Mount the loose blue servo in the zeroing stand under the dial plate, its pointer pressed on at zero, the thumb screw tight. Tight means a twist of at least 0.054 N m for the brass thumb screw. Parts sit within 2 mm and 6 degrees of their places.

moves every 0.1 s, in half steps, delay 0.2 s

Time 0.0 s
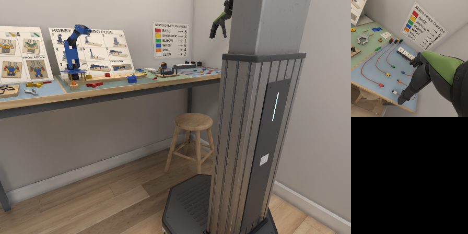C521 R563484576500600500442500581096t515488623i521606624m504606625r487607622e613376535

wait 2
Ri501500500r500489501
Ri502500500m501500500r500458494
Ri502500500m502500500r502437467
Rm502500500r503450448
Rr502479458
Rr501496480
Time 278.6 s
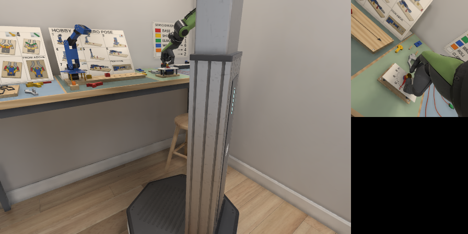C521 R485526545503600499423503564009t517530607i518564608m506543574r490540566e558429528

R502496500507452507500
hold
hold
hold
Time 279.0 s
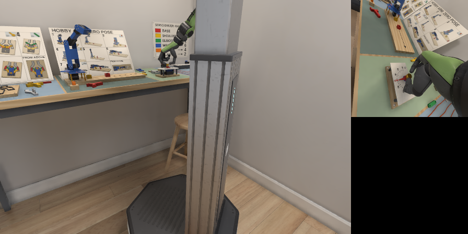C521 R484526545497600506400497507009t517530607i518564608m506543574r490540566e554421534

hold
Rt500504500i500496500
Rt500505500i500495500
Ri501495500
Ri501495500
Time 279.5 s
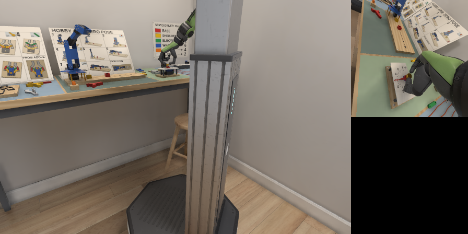C521 R484526545497600505400497507006t517532607i518562608m506543574r490540566e554421534

Rt500498499i500498499
Rt500501498i500497498m500500498r500500499
R500500500500508498500m500500497r500500497
R498502500493546495500t501504498i501496498m500500497
R500502502487586492500t501503499m500500497r500500497
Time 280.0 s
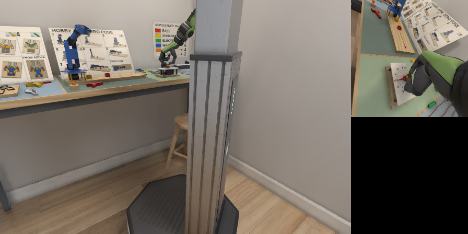C521 R484526545497600505400497507004t517532606i518559608m506543574r490540566e554421534

R502502502489610495500m500500497r500500497
R504502500498616498500m500500497
R502502498502618500500r500501498
R502504498500616500500
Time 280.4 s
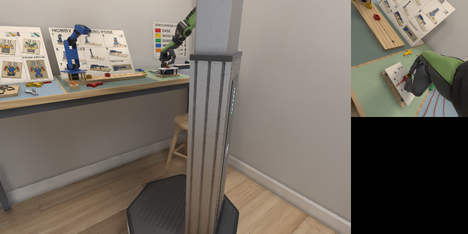C521 R484526545502600499416502554003t518533606i519559608m507544570r490540562e557426530

R500502498498616500500
R500502500498616500500t500504499i500495498m500501499r500501499
R500502500498616498500
R500502500500616498500t500505498i501494498m500500497r500501498
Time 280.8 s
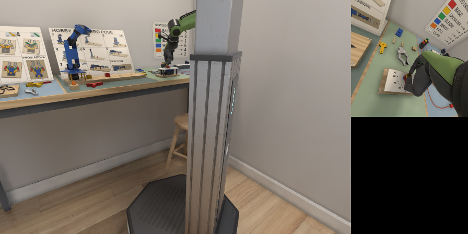C521 R485526544500600498483502599003t518533606i519559608m507543568r490541560e558449513

R502502500504618498500
R500502498510610499500t501505498i501493497m500500497r500501498
R500502498508570497500
R500502500504528498500
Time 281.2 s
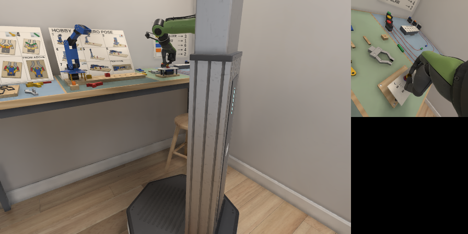C521 R485526544498600498561503579003t517533606i518559608m507544565r490543558e541468504

hold
hold
hold
Rt501504499i501495498m500501499r500500499
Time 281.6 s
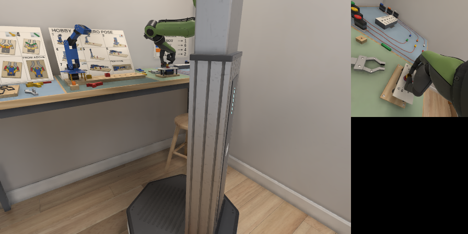C521 R485526544499600502582500557003t517533606i518559608m507544563r490543557e534472504

Rt500501499i500498499m500501500
Rt500499500i500501500m500499500r500500501
Rt500497500i500502500m500499501r500500501
Rt500496501i500504500
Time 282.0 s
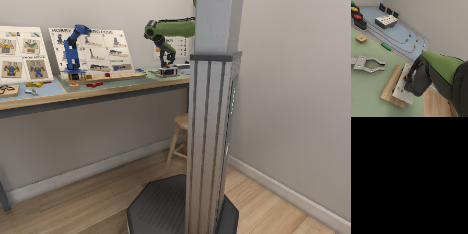C521 R485526544499600502582500557004t518533606i518559608m507545563r490543556e534472504

Rt500497500
Rt500499500i499503500m500500503r500499502
Rm500500506r500499505
R502500500500492500500m500499507r500499505
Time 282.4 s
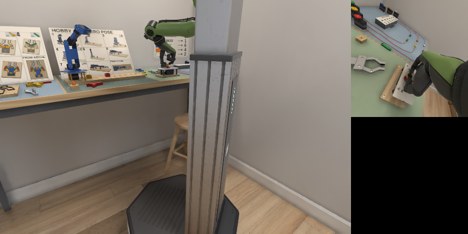C521 R485526544499600502582500557009t517530606i518563608m507544564r490543557e534472504

R502500504494454501500m500500506r500499505
R500500504490412501500m500500504r500498504
R500500504494390501500m500500503
R500500502498384500500r500499502
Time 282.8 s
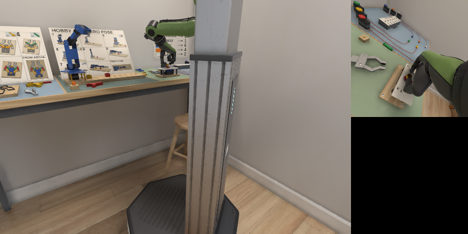C521 R485526544499600500575501566009t517530606i517564608m507543571r490542563e537470504

R498500500502382500500
R496502499502382502500
R496502500502382502500
R496500500500384500500
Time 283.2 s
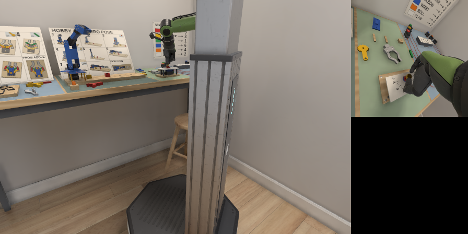C521 R485526545501600497505503600009t518530606i517565608m507543574r490540566e554456510

R496498500498384500500
R496498499498382500500
R496500499504382503500
R498498498513392508500
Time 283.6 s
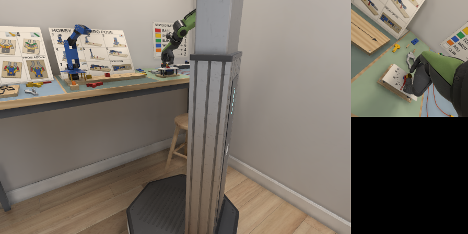C521 R485526545503600500430502571009t518530606i517565608m507543574r490540566e559432525

R500496498511430509500
hold
hold
hold
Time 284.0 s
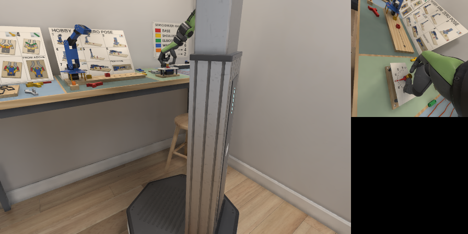C521 R484526545497600506400497508009t518530606i517565608m507543574r490540566e554422534

hold
R500500500500500500500t500504501i501495500
hold
Rt500504500i501495500
Rt500498500i500495500
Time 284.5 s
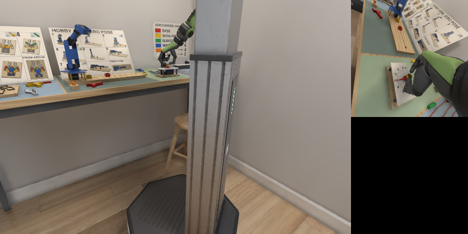C521 R484526545497600506400496506008t518531606i518564608m507543574r490540566e554421534

Rt500499499i500498499
Rt500502498i500497497m500500498r500500498
R500500502498508498500m500500497r500500497
R500502502491546493500t501504499i501497499m500500497r500500497
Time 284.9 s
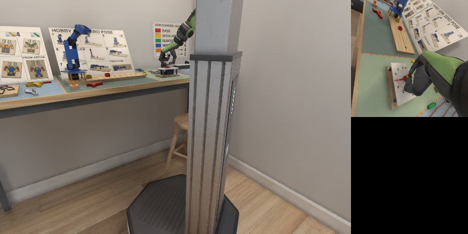C521 R484526545497600506400496506005t517531607i518559609m507543574r490540566e554421534

R502502504485586490500i501496499m500500497r500500497
R502502502489610495500m500500497
R504502501498618498500r500501498
R504504500502618502500
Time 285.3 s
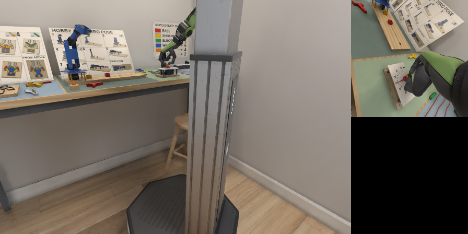C521 R484526545502600501406501535004t518533606i519559607m507543571r490540562e555423533

R504504500502618500500m500501499r500501499
R502504500500618500500
R500504500496618499500
R502504500498616498500
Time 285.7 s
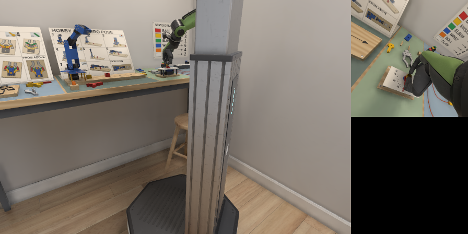C521 R485526545501600499462502593004t518533606i519559608m507544568r490541561e560442518

R502504500500616498500
R502502500504618500500t500504498i500495499m500500499r500500499
R500504498508610499500
R500504498508572497500t501505498i501494498m500500497r500501498
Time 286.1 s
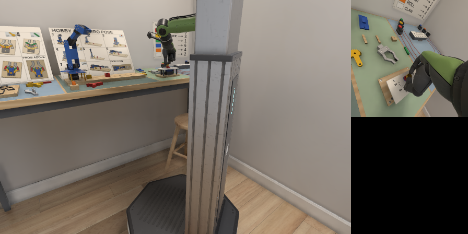C521 R485526544499600497542503591004t518533606i519559607m507544568r490541560e546464506

hold
Rt501506497m500500497r500501498
hold
hold
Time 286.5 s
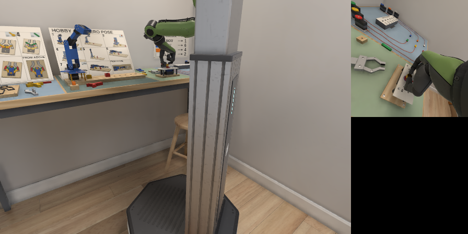C521 R485526544499600502582499557004t518533606i519559608m507544565r490542558e534472504

Rt500504498i500495498r500500499
Rt500501499i500498499
R502504500500500500500t500499500i500501500r500500501
Rt500497500i500502500r500500501
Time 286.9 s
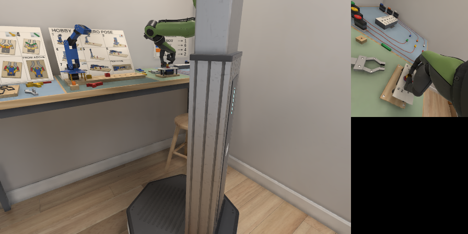C521 R485526544499600502582499557004t518533606i518559608m507544563r490543557e534472504

Rt500496501i500504500
R500502502t500497500
Rt500499500i500503500m500499504r500499502
Rm500500506r500499505
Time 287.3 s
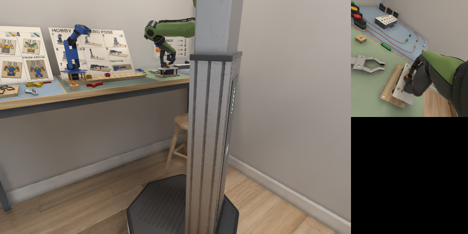C521 R485526544499600502582499557009t518530606i518562608m507544563r490543558e534472504

R500500500498492500500m500499507r500498506
R502500504494454501500m499500506r500499505
R502500504490410501500m499500505r500499503
R500498504492386501500i499500500r500500502
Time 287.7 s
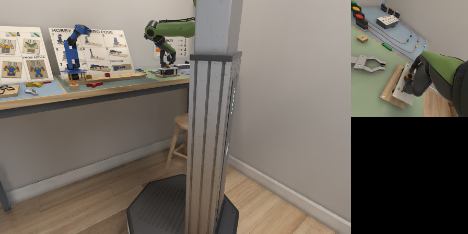C521 R485526544499600501580500561009t518529606i518564608m507543570r490541563e534472504

R498500500498382500500
R496500500502380502500
R496502500502380502500
R498500500502380500500
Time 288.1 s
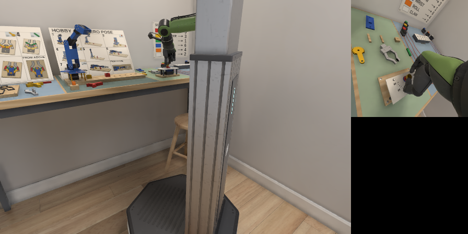C521 R485526545501600497514503599010t518529606i518565608m506543574r490540565e550461507

R498500500500382500500
R496498500496382500500
R496498499496400500500
R498498498496442500500
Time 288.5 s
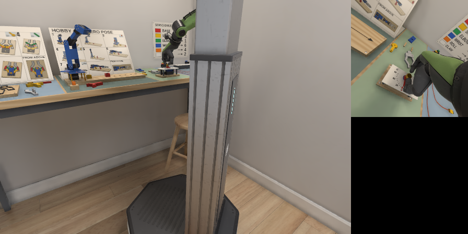C521 R485526545503600500435502576010t518529606i518565608m506543574r490541566e560437522

hold
hold
hold
R500500502500500500500
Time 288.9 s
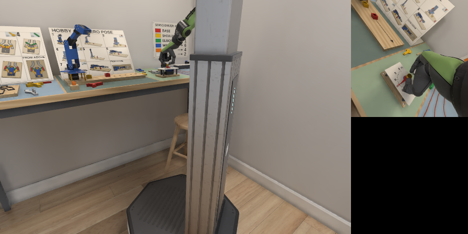C521 R484526545503600499413503549010t518529606i518565608m506543574r490541566e556424532

hold
Rt500505500i501495500
hold
Ri501495500
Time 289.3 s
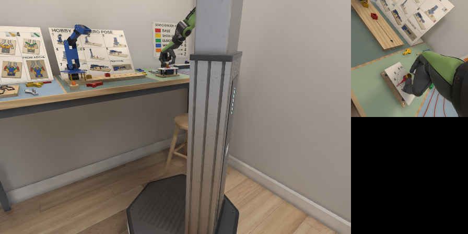C521 R484526545503600499413503549009t518530606i518564608m506543574r490541566e556424532

Rt499500500i500495500
Rt500499499i500498499
Rt500502498i500497497m500500498r500500498
R500502500500524500500t501504498i501496498m500500497r500500497
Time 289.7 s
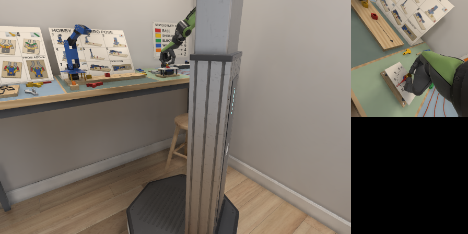C521 R485526545502600499413503549004t517532607i518559609m506543574r490541566e556424532

R502502500502568500500
R502502498502602502500m500500498r500500498
R504502498502614502500m500500498
R502502498500616500500
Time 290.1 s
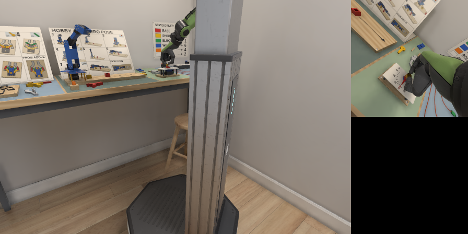C521 R485526545502600499431502572003t518533606i519559608m506543571r490541563e558428528

R500504498498616500500
R500502498496616500500
R500502500498616498500
R500502500502616498500t502504498i500495498m500500499r500501499
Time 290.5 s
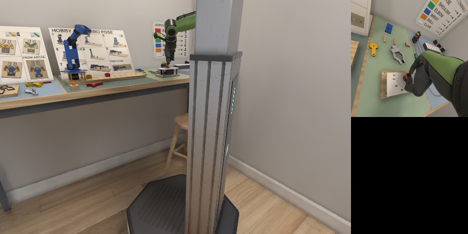C521 R485526544499600497504503600003t516533606i519559607m506543569r490541562e557452512

R498502498506616497500
R498502498508590497500t503505498i501494498m500501498r500501498
R498502500506548497500
Rt504507497i501493497m500500498r500500498
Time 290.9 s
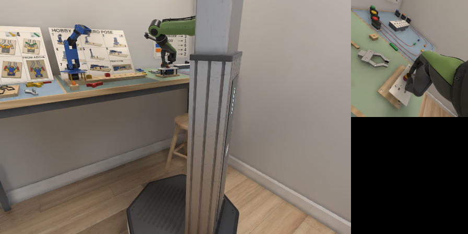C521 R485526544498600500575501566003t516534606i518559607m506543568r490542561e539469504

hold
Rt504508496i501492496m500500498r500500498
hold
Rt502504498i501496498
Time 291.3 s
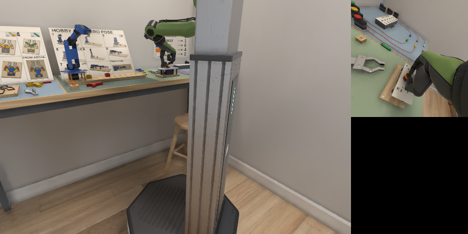C521 R485526543499600502582499557003t516534606i518558608m506544566r490542558e534472504

Rt500499500i500499500m500500501r500500501
Rt500498500i500501500
Rt500497501i500503500
Rt500496501i499504500
hold
Rt500498499
Rt501500499i500502500m500499504r500499503
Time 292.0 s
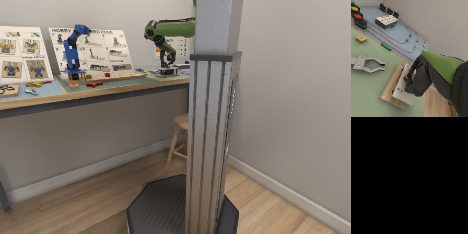C521 R485526544499600502582499557007t515531607i518561608m506544566r490542559e534472504

Rm500500505r500499505
Rt502501500m500500506r500499505
Rm500500504r500499504
Rm500500502
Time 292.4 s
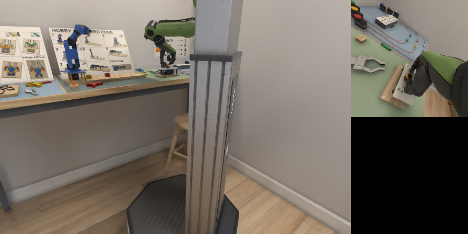C521 R485526544499600502582499557010t516529606i518564608m506543569r490541562e534472504

Rm500500502
R502500502496476500500m500500501
R502498504492430501500
R502498504492396501500
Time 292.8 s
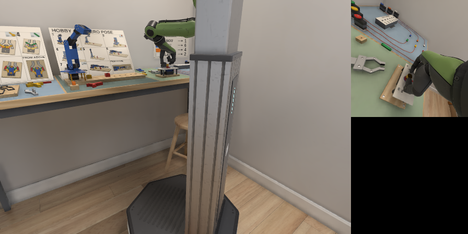C521 R485526544499600502582500558009t517530606i518564608m506543574r490540566e534472504

R500498502496384502500
R498500500498406502500
R498500498500450502500
hold
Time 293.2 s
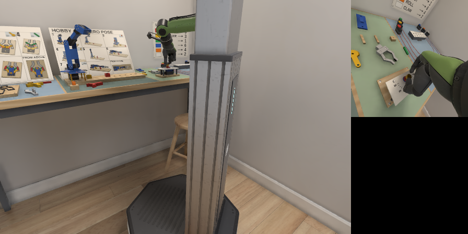C521 R486526545500600497525503597009t518530606i518564608m506543574r490540566e549463507

hold
R500500498500500500500
hold
R500500500
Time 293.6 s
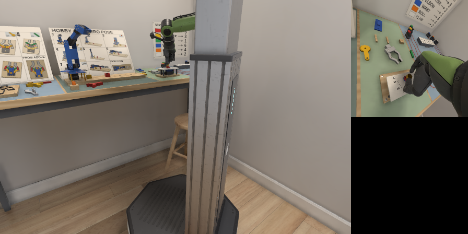C521 R485526544500600497513503599009t518530606i518564608m506543574r490540566e553457509

Rt500505500i500495500
hold
Ri501495500
Rt500497500i501495500
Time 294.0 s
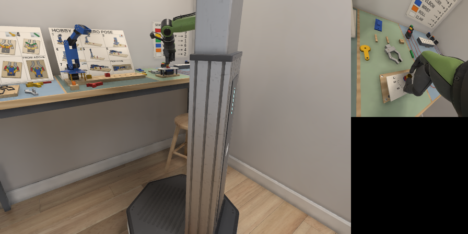C521 R485526544500600497513503599006t518532606i518562608m506543574r490540566e553457509

Rt500500499i501498499
Rt500502498i500497498m500500498r500501499
Rt500505498i500497498m500500497r500501498
Rr500500498
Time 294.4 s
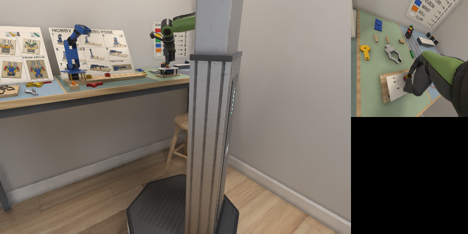C521 R485526544500600497513503599005t518531606i519559608m506543574r490540566e553457509

R500500500500516500500m500500498r500500498
R502502500500546500500t500503499
R502502500500570498500
R500502498500578496500
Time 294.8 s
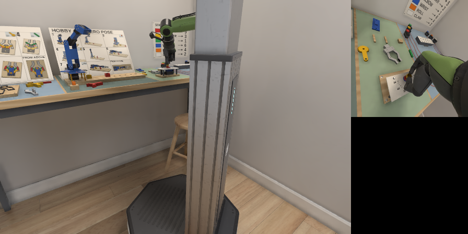C521 R485526544499600497520503598003t518533606i518559608m506543571r490541563e553458508

R500502498504580498500
R500504498508580499500
R500504498508562499500t503504498m500500499r500500499
R500502500504532500500i501495499
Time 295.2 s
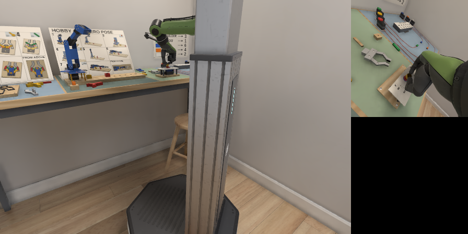C521 R485526544499600499568501573003t516533606i518559607m506543570r490541563e541468504

hold
hold
R500504502i500496498m500500499r500501499
Rt502502499i500498499r500500499
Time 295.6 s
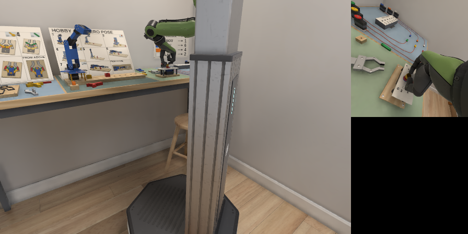C521 R485526543499600502582499557003t516533606i519559608m506543569r490541562e534472504

Rt500500499i501500500m500500501r500500501
Rt500498500i500501500m500500501r500499501
Rt500496501i500503500
Rt500496501i499504500
hold
Rt501500500i500502501m500500502r500500501
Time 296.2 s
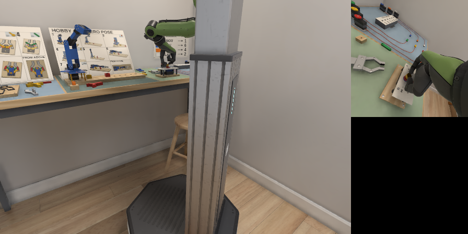C521 R485526544499600502582500557005t516532606i519560607m506543570r490540562e534472504

Rm500500503r500500503
Ri499501500m500500503
Rt501500500m500500502r500500502
Rm500500502r500500501
